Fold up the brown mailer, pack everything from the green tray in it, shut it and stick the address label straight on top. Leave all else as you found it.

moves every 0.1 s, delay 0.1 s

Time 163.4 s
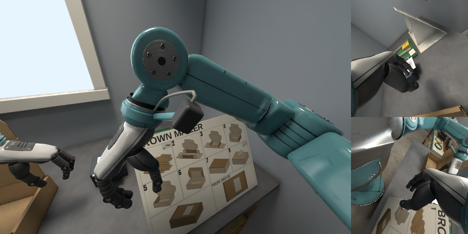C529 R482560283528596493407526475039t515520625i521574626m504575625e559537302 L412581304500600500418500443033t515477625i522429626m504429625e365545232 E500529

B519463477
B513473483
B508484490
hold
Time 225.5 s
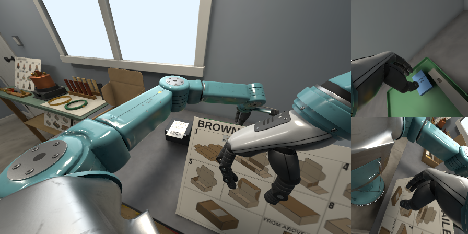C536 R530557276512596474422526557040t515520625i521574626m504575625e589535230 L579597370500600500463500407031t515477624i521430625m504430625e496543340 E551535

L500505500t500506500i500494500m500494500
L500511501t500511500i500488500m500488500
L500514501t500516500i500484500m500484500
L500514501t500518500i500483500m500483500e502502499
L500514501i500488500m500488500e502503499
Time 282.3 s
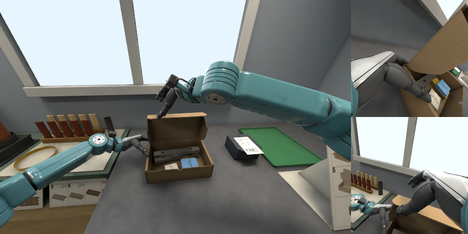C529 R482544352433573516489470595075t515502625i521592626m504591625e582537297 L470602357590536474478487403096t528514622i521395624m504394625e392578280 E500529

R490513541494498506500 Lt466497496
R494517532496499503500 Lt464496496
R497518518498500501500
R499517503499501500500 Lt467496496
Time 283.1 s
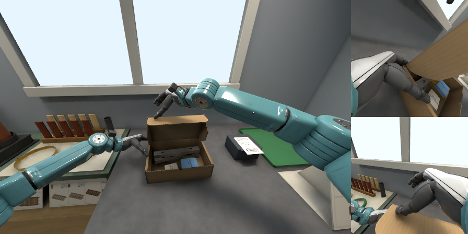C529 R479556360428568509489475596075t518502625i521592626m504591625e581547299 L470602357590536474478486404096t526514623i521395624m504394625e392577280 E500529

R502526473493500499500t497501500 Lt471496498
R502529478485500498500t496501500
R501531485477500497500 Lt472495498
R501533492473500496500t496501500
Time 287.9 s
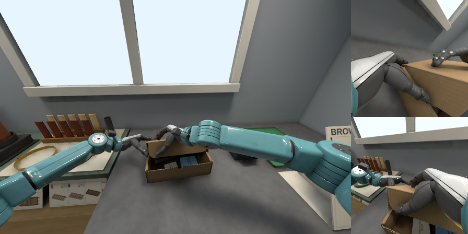C529 R480585344429570495484491598067t516507625i521585626m505592625e587558296 L470602357590536474477486404096t526514622i521395624m504394625e392577280 E500529

Rt499504500m499493500 Lt467495497
Rt499502500i500502500m499494500 Lt466494497
R500504500501500500500t499500500i500503500m499495500 Lt465494497
R501509496506500501500t500500499i500503500 Lt468494497
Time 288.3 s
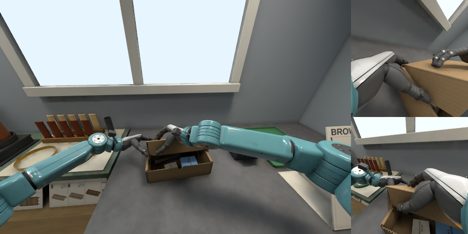C529 R480585344429570496484490598065t516508625i521585626m505591625e587559296 L470602357590535474477486404096t525514622i521395624m504394625e392577280 E500529

R501514491511499501500t500500499i500503500 Lt468493497
R502518488515499502500t499502500m499496500
R502518486514500503500t499503500 Lt465492497
R502513487503500501500 Lt465491497
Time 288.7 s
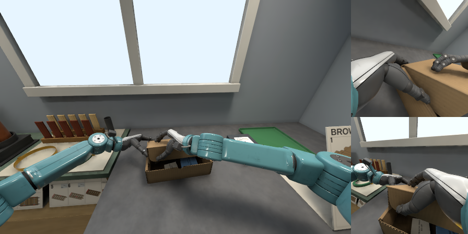C529 R481590340427568507484473595072t516504624i521588626m505594625e590571292 L470602357590535474477486404096t525515622i521395624m504394625e392577280 E500529

R501508489491500499500t499503500i500501499
R501507491485500497500e501482505 Lt466490498
R501508492483500497500e500480506
R500509495481500497500 Lt467489498
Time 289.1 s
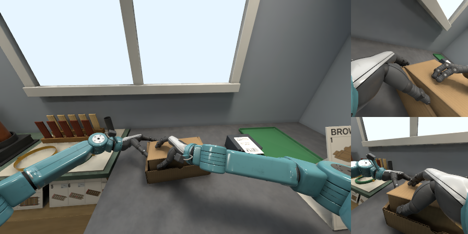C529 R482593336428570501484482597074t515503624i521589625m505596625e591567293 L470602357590536474477486404096t525515622i521395624m504394625e392577280 E500529

R500509498481500497500
R499508500486500497500t500499500m499498500 Lt467488498
R499505501491499498500t500496500i500503500m499502500 Lt468487499
R500501501501500500500m498503500 L500502502500500500500t466486498
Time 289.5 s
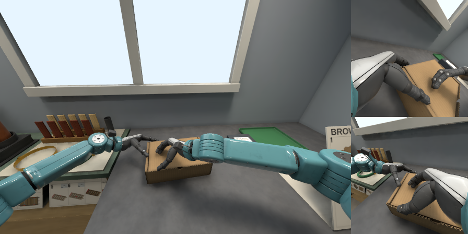C529 R482594334430571486484503599069t515505624i521589625m506590625e589562295 L470602357590536474477486404096t524515622i521395624m504394625e392577281 E500529

Rm497502501 L500502502
Lt472487499
R499501502m498502501 Lt475486498
Lt476486499
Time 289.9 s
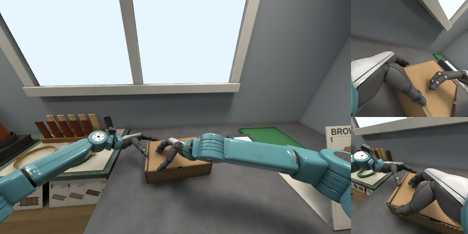C529 R482594334430571488484501599074t515502624i521592625m504592625e589563294 L470600357590534473477483404096t515514622i521395624m504394625e392576281 E500529

R500502502499500500500 L498510501t478487499
R499505502496500499500 L497518500507501501500t479486500
R499508502493500499500 L497527499511501501500t479486500
R499509501493500499500 L498527499509501502500
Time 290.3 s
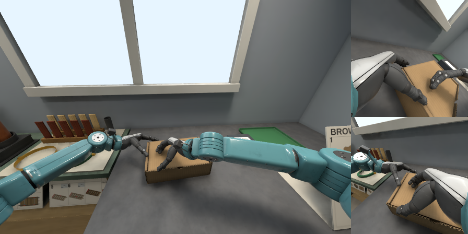C529 R482594335430570485484504599074t515502624i521592625m505591625e589562295 L469602357590535474477488403096t525514623i521395624m504394625e392578280 E500529

L500523498506501502500t471486500
Rm497502501 Lt468486501
hold
Rm496502501 Lt464486501
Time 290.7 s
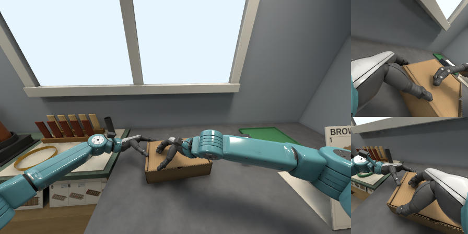C529 R482594335430570484484506599075t515502624i521592625m506592625e589562295 L469603357590536474476488404096t532513622i521395624m504394625e392579280 E500529

R500502500t500506500i500494500m498495501 L502510499t475490502i500505501m500506500
R503489498498500499500t500511500i500488500m498489501 L501496500t481488502i500510501m500511500
R510478497502501497500t500513500i500487500 L500480501506501502500t483488502i500512500m500513500
R519474497508503495500t500512500i500487500m500489500e515481495 L498466501507502502500t486486501i500511500m500513500
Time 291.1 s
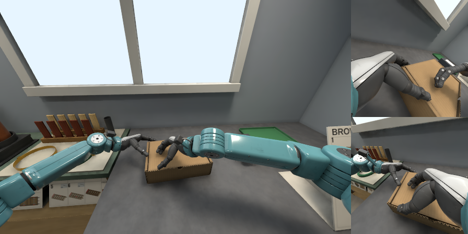C529 R484589333432572485485506599056t515511624i521581625m504583626e591559294 L469599356588538473476489404087t522507624i521405626m504404625e391576279 E500529

R528483499515506492500t500510500i500493500m500488499e518485491 L497460500509507506500t493486500i500511500m500512500
R535492504521509489500t500507500i500495500m500494499 L500466497513514513500t499488500i500513500m500512500
R536496512525510487500t500502500i500496500m500495500 L502474495517520518500t500486500i500512500m500512500
R534499524525510486500t500502500m500498500 L504481493518523520500t500487500i500512500m500512500
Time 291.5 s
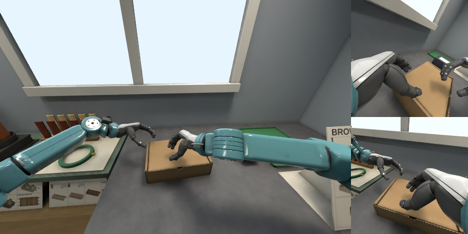C529 R498585336443581514495479598038t515521624i521573625m504574625e598556290 L468586355575557467459501409055t515490624i521420625m504420625e392567284 E500529

R532500531526511486500t500504499i500497500m500497500 L503483493518523520500t500489500i500505500m500505500e513472516
R534501530526511486500t500501500i500499500m500499500 L504484492517522521500t500497500i500505500m500504500
R539500526525510487500t500504500i500497500m500498500e511509491 L504484492517522521500t500498500
R546501524524510487500t500499500i500501500m501500500e517507487 L504485491517523521500t500497500i500503500
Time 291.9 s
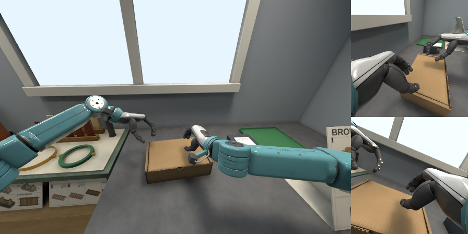C529 R514584350464578551501445584033t515523624i521570625m504571625e602559287 L468580352542584465431505428039t515481624i521427625m504427625e398556290 E500529

R554500520521509488500m500501500e524506480 L503489493514519517500t501482496i500512497m500506498
R562499515517507490500m500501500e531503471 L502494496508510509500t500499500i500501500m499500500
R567499510512505493500e536499463 Lt500502501i500497501m500499501
R570498505508504495500e537495457 Li500493501
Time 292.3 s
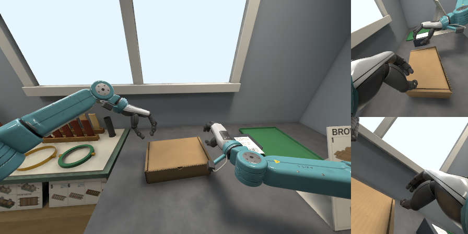C529 R540583357481566573500426567034t515522624i521571625m504572625e615559276 L468577350522593472419502442031t515476624i521431625m504428625e401550292 E500529

R571498500505503496500e535494452
R570497494504503496500e531492449 Lt500501500
R567497489504503496500e525492449
R562497484504502496500
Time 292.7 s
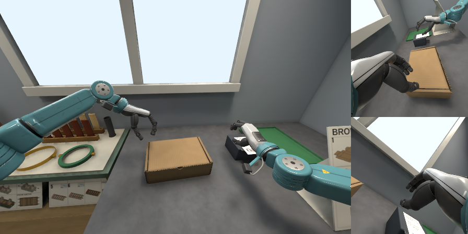C529 R569582356488562578498421562034t515522624i521571625m504572625e628556255 L468577350523593472419502442036t515478625i521428625m504427626e401551292 E500529

R550497474504502497500
R531498457503502497500
R514498455502502498500
R504499474
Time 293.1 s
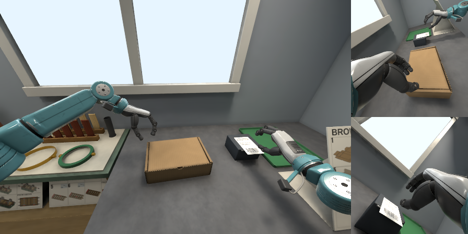C529 R584580341493558581496419558034t515522624i521571625m504572625e633553234 L468577350523593472419502442036t515478625i521428625m504427626e401551292 E500529

hold
R499502501500500500500
hold
hold
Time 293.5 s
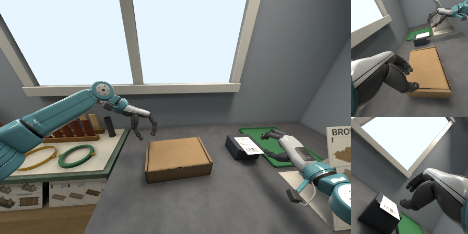C529 R584581339493558581496418558034t515522624i521571625m504572625e634552232 L468577350523593471419502442036t515478625i521428625m504427626e401551292 E500529

hold
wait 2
R500499500
hold
hold
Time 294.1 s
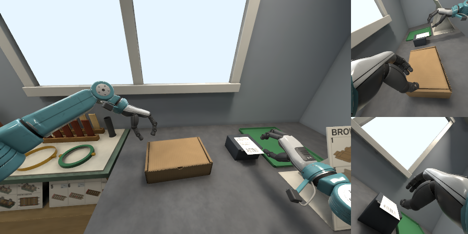C529 R584580339493558581496418558034t515522624i521571625m504572625e634552232 L468577350523593472419502442036t515478625i521428625m504427626e401551292 E500529

hold
R502515497503500500500
R503531494506499501500
R502538495508499501500
R501536499508499501500
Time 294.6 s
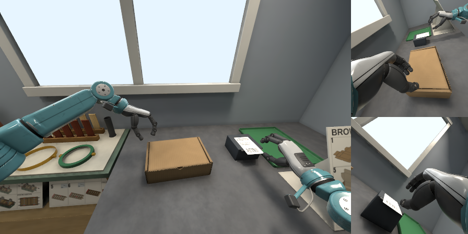C529 R585588338492553584496415553034t515522624i521571625m504572625e633555235 L468577350523593472419502442036t515478625i521428625m504427626e401551292 E500529

R499527508507499500500
R498518517505499500500
R498511522504500500500
R499507521503500500500e493508522
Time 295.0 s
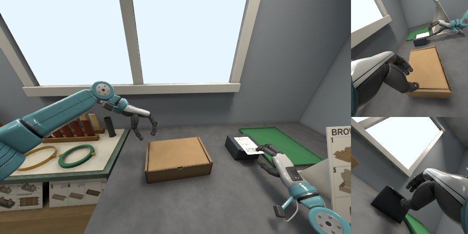C529 R585598342491545589496411545035t515522624i521571625m504572625e631561244 L468577350523593472419502442036t515478625i521428625m504427626e401551292 E500529

R499503514
hold
R500500500500501500500
hold
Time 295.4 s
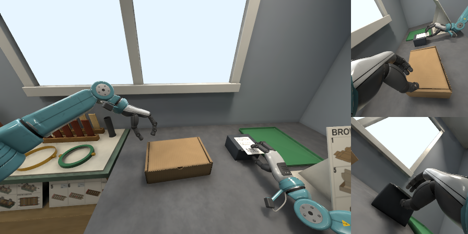C529 R584599347491543590496410543035t515522624i521571625m504572625e630562248 L468577350523593472419502442036t515478625i521428625m504427626e401551292 E500529

hold
Rt500504500i500496500m500495500
hold
Ri500496500m500495500
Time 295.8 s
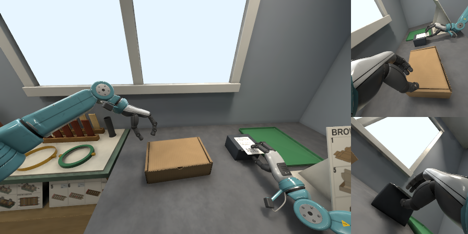C529 R584599347492543590497410543029t515525624i521569625m504568625e630562248 L468577350523593471419502442036t515478625i521428625m504427626e401551292 E500529

Rt500503500i500496500m500495500
Ri500496500m500495500
Rt500503500i500496500m500495500
Rt500503500i500496500m500495500
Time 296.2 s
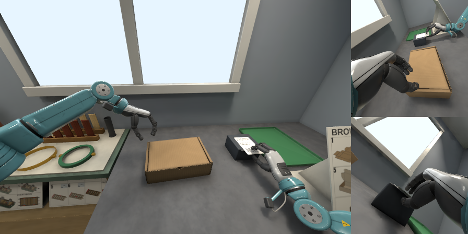C529 R584599347492543590497410543021t516527624i521564625m504562625e630562248 L468577350523593471419502442036t515478625i521428625m504427626e401551292 E500529

Rt500503500i500496500m500495500
Rt500503500i500496500m500495500
Rt500503500i500495500m500495500
Rt499504500i500495500m500495500
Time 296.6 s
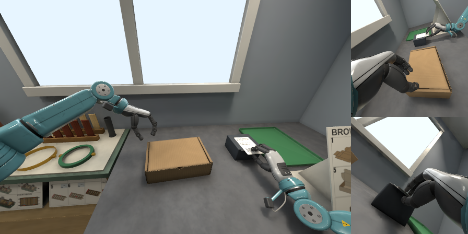C529 R584599347492543590497410543012t516531624i521559625m504557626e630562248 L468577350523593471419502442036t515478625i521428625m504427626e401551292 E500529

Ri500495500m500499500
Rt500504500i500495500m500500499
Rt500504500i500495500
Rt500504501i500500499
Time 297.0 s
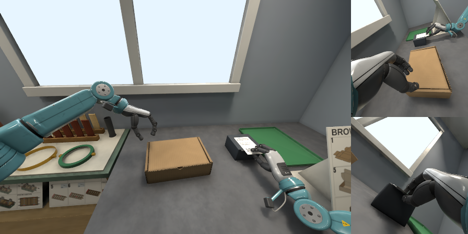C529 R584599347492543590497410543005t515535624i521555626m504556625e630562248 L468577350523593472419502442036t515478625i521428625m504427626e401551292 E500529

Rt500504500i500500499
Rt500505500
Rt500506500
Rt500503499i500497499m500499500
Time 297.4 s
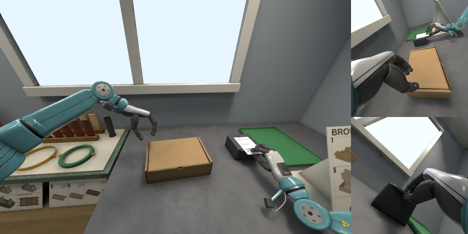C529 R584599347492543590497410543001t515540625i521556626m504556625e630562248 L468577350523593471419502442036t515478625i521428625m504427626e401551292 E500529

Rt501508497i500493498m500497499
Rt501513494i499489496m500495498
hold
Rt501513495i499489496m500494498
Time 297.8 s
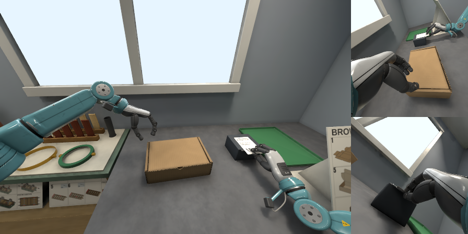C529 R584599347492543590497410542000t515543623i521555625m504556625e630562248 L468577350523593472419502442036t515478625i521428625m504427626e401551292 E500529

hold
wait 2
R501496491
R502488482
R502475477497500500500
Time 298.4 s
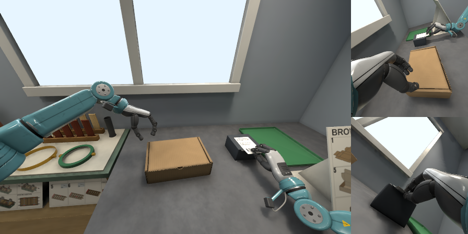C529 R584598345492543590497410543000t515543624i521554625m504554625e631560244 L468578350523593471419502442036t515478625i521428625m504427626e401551292 E500529

R502462481496500500500
R500455490494500500500
R497454498493500499500
R489462505495499499500
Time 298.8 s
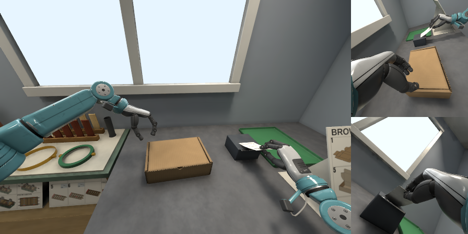C529 R585582339492549587497413549000t515543623i521553625m504554625e633553233 L468577350523593471419502442036t515478625i521428625m504427626e401551292 E500529

R480474512497498500500
R470486517
R462494518
R456499516500499500500e489507546
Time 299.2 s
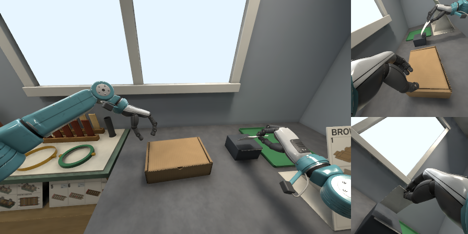C529 R575573344491553584495415553000t515543623i521553625m504554625e632555243 L468578350523593471419502442036t515478625i521428625m504427626e401551292 E500529

R453500513e486506547
R452500509501499500500
R452501505501499500500
R452501502
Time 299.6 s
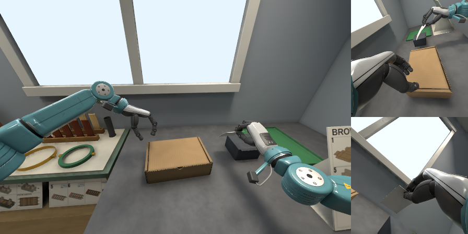C529 R555573348490552585495415552000t515543623i521553625m504554625e624558262 L468577350523593471419502442036t515478625i521428625m504427626e401551292 E500529

R453501499500499500500
R454501496500498500500e473508535
R456500495501498500500e469505534
R456500498
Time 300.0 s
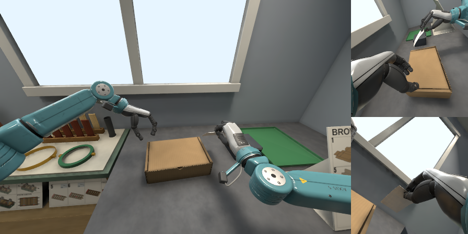C529 R536573348488552585494415552000t515543623i521553625m504554625e612562278 L468577350523593471419502442036t515478625i521428625m504427626e401551292 E500529

R456501502501499500500
R456501505
R456500506500499500500e461505526 L501501500501501501500
R458500506500498500500e462502522 L505507501509507505500
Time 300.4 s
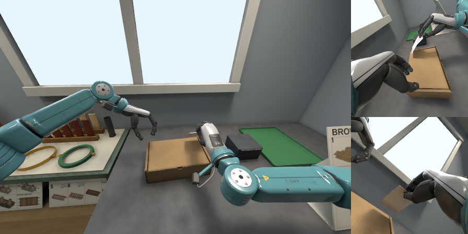C529 R517573349487551585493414551000t515543623i521553625m504554625e596565290 L468577350523593472419502442036t515478625i521428625m504427626e401551292 E500529

R461500506e464502518 L509513502517514510500
R465501506501499500500e467504514 L511517502521518513500
R469500505e471503511 L510516502521518512500
R481500502 L506511501514512507500
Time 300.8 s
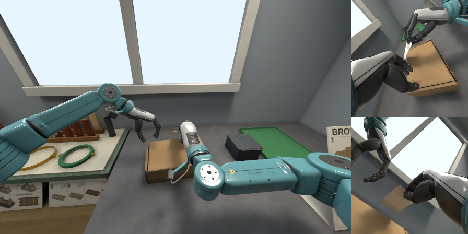C529 R501573351486551585492414550000t515543623i521553625m504554625e582567296 L471583351505600492409501460036t515478625i521428625m504427626e403551293 E500529

hold
R500500500
hold
hold
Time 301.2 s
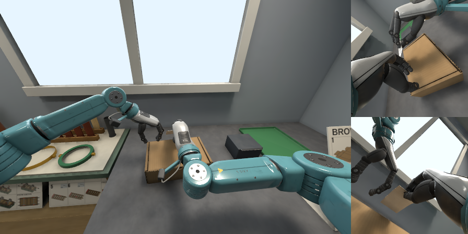C529 R498573351485550585492414550000t515543623i521553625m504554625e580567297 L472585352501600500406501466036t515478625i521428625m504427626e403551293 E500529

R502508491500500501500
R503516483500501502500 L502500500
R503520478500502502500 L514501502
R503520478e498513496 L527503505500500501500
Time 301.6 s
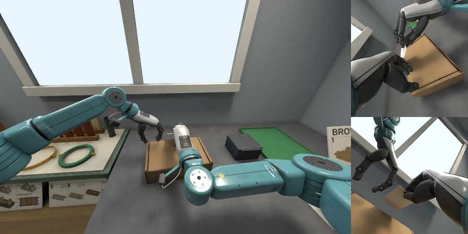C529 R499577347485550585494414550000t515543623i521553625m504554625e581572295 L473585352501600500406501466036t515478625i521428625m504427626e404551294 E500529

R503522480e500512496 L538504508
R503523482t502513494i499492496m501497498e500513495 L542504509
R503525484e500515494 L541506508
R502523486 L537507507
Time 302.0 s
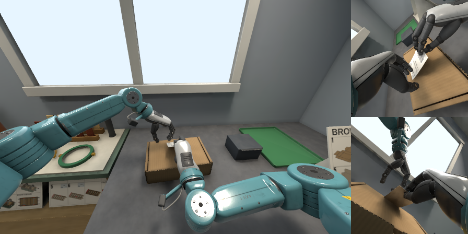C529 R500587339486550585495413550000t515543623i521553625m504554625e581577293 L488587355500600500406500466036t515478625i521428625m504427626e419550299 E500529

R501515491 L526513505
R500505497499500500500 L514519502500501499500
L505521501
L501518500
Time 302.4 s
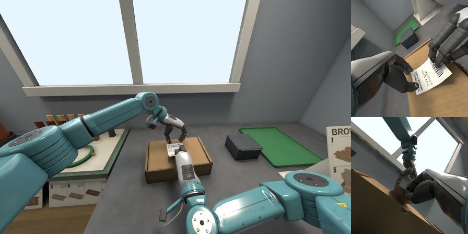C529 R500592336486551585495414550000t515543623i521553625m504554625e581580292 L498593357500600499406500467036t515478625i521428625m504427626e425554301 E500529

R500500500 L500511500501500500500
hold
hold
hold
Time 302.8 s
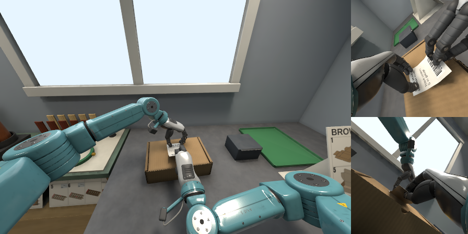C529 R500592336486551585495414551000t515543623i521553625m504555625e581580292 L498595357500600500406501467036t515479624i521428625m504428625e425555301 E500529

hold
Rt501506498i500496499m500498499 L499507500m499500500
R500500499t501500500i500499500m500499500 L499508500
R501500492t500499500i500501500m500501500
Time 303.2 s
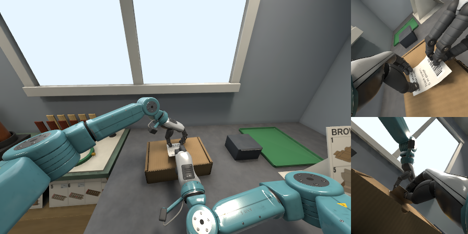C529 R500592336486551585495414551000t515543623i521554625m504555625e581580292 L498595357500600500406501467036t515479624i521428625m504428625e425555301 E500529

R503499484t500499500i500502500m500502500 L499508500
R504497478t500499499i500503500m500503500
R504497475t499499499i500503500m500504500
R503498476t499497499i500503500m500504500e501515492 Lt497500500
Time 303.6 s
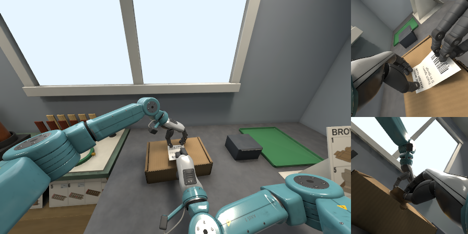C529 R501592329486551585495414551003t516539624i521556625m504557625e581582291 L498595357500600500406500467035t518478624i521428625m504428625e425555301 E500529

R505497481499500500500e505518488 Lt496501500m501499500
R513492500492499499500t499496500i500503500e519505490 Lt496501500
R522487520484496499500t500496501e534482494 Lt496501500
R532483534478495499500i500502500m500501500e547462495 Lt495502500
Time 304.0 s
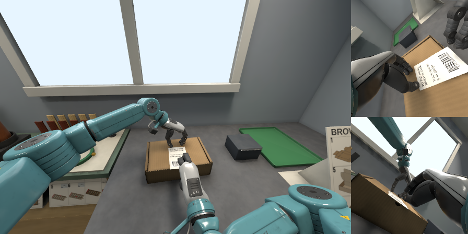C529 R505589325485558580493418557009t515536623i521559625m504560625e589583287 L498595357500600500406500467035t517478624i521428625m504428625e426555301 E500529

R539481537475494499500t500497501e552452489
R544483531474495500500i500501501e553453481
R548488523475496502500e547459474 Lt494502501
R547492525477497502500e537466474 Lm500499501
